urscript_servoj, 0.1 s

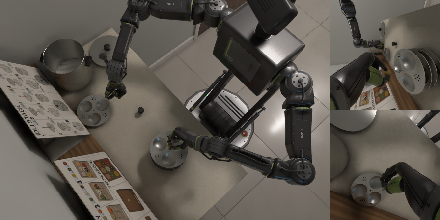R joints 83 52 -93 87 -100 76 41, 565 -328 77, 71 -7 -70, -70 5 -71, 0, tips 16 44 122, 24 55 125, 6 53 125, -10 41 60, -22 41 54. L joints 77 48 -80 110 90 -39 -67, 510 56 177, 66 -23 -72, 32 95 -1, 5, tips 15 -32 124, 16 -59 125, 6 -45 63, -10 -43 56, -22 -42 51. Torso joints 419. Base. Camera 761 267 1349, -26 -27 -93, -76 65 2
servoj([1.4566, 0.8993, -1.6168, 1.5116, -1.7434, 1.3319, 0.7210]) # right
rq_move(255) # right
set_thumb([0.016, 0.044, 0.122]) # right
set_index([0.024, 0.055, 0.125]) # right
set_middle([0.006, 0.053, 0.125]) # right
set_ring([-0.010, 0.041, 0.060]) # right
set_little([-0.022, 0.041, 0.054]) # right
servoj([1.3515, 0.8369, -1.3885, 1.9115, 1.5677, -0.6770, -1.1683]) # left
rq_move(242) # left
set_thumb([0.015, -0.032, 0.124]) # left
set_index([0.016, -0.059, 0.125]) # left
set_middle([0.006, -0.045, 0.063]) # left
set_ring([-0.010, -0.043, 0.056]) # left
set_little([-0.022, -0.042, 0.051]) # left
set_torso([0.419])
set_base([0.000, 0.000, 0.0000])

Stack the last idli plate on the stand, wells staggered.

set_thumb([0.016, 0.061, 0.115]) # right
set_index([0.022, 0.046, 0.122]) # right
set_middle([0.005, 0.045, 0.120]) # right
set_ring([-0.010, 0.042, 0.059]) # right
set_little([-0.021, 0.040, 0.053]) # right
rq_move(255) # left
set_thumb([0.016, -0.043, 0.121]) # left
set_index([0.017, -0.050, 0.122]) # left
set_little([-0.021, -0.041, 0.051]) # left
set_base([0.000, 0.000, -0.0004])
